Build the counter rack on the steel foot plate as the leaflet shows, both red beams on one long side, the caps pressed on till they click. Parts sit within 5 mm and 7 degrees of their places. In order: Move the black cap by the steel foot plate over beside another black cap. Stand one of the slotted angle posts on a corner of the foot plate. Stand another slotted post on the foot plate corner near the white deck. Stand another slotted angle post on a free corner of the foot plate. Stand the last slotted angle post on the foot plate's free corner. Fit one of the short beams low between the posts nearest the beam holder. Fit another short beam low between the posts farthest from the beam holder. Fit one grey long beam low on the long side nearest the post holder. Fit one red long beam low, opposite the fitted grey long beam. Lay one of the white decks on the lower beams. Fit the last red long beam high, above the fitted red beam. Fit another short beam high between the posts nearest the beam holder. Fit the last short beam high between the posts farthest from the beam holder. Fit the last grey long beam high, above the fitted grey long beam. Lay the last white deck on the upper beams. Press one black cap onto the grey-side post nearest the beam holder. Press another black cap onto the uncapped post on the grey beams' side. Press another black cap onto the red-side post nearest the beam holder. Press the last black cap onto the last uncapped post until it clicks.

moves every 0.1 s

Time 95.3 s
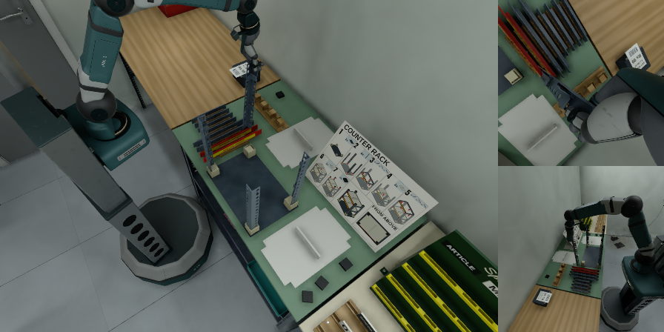C557 R508667459553575460460563566000t531558616i518547619m505542612e416588430

R502501453503523501500
R502502462502519501500
R501504474501513500500
R500506483501508500500
R500507492500504500500
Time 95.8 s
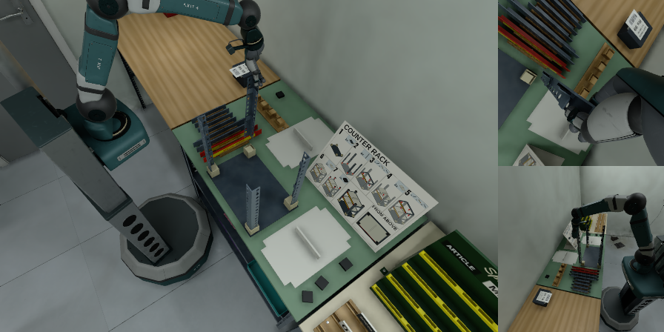C557 R509669443541576450479561576000t531558616i518547619m505542612e415587424

R500506497500502500500
hold
R499500501500500501500
hold
hold
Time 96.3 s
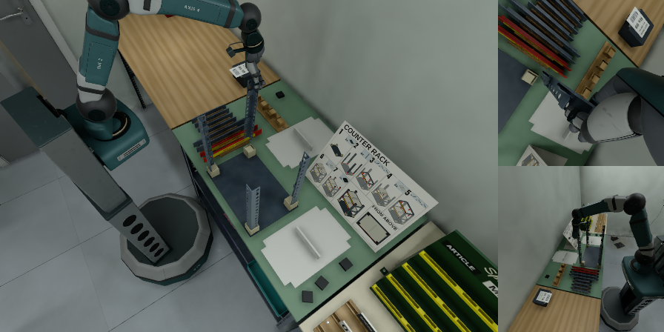C557 R509671442540577450480561577000t531558616i518547619m505542612e416587423

hold
hold
R498499502
hold
hold
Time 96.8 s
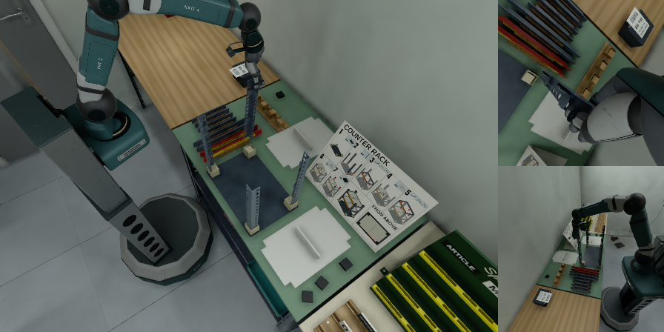C557 R509671442540577450480561577000t531558616i518547619m505542612e415587423

hold
hold
R500500499
R500501497
R500502494
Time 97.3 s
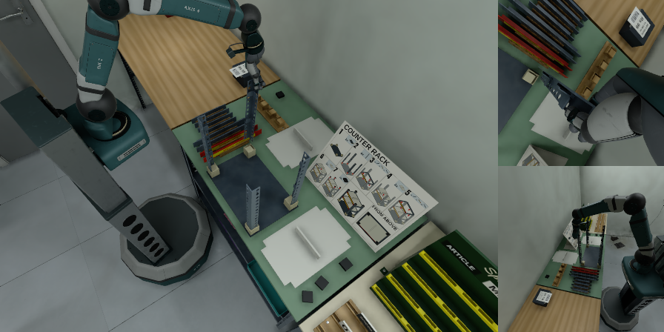C557 R509671441540576450480561576000t531558616i518547619m505542612e416587423

R501503491
R501504490500499500500
R501503491
R501502492
R500501495500500500500
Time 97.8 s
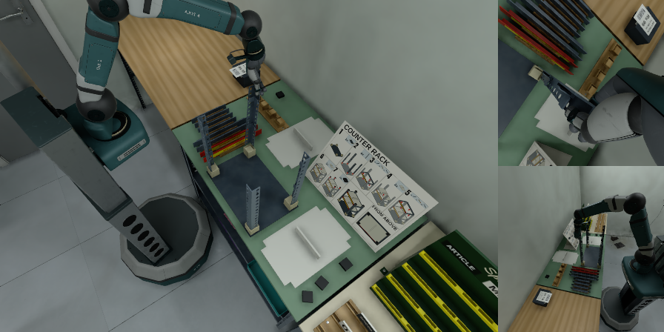C557 R510673436541576449479562576000t531558616i518547619m505542612e416587422

R500501498
hold
hold
hold
R499499500
